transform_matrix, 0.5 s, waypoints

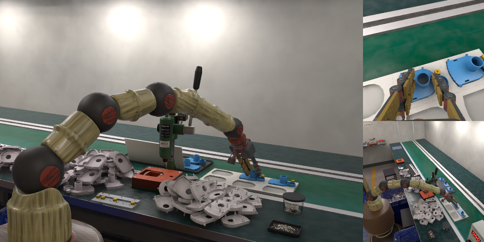R 958 -314 45, 61 -17 -77, -27 -96 0, 37. Base. Camera -725 -763 596, 89 42 -20, 43 -90 3
matrix: 0.744 -0.267 0.613 0.958 -0.203 -0.964 -0.173 -0.314 0.637 0.004 -0.771 0.045; gripper: 0.037
base: 0.000 0.000 0.000

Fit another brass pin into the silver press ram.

matrix: 0.745 -0.267 0.612 0.958 -0.204 -0.964 -0.173 -0.311 0.635 0.004 -0.772 0.047
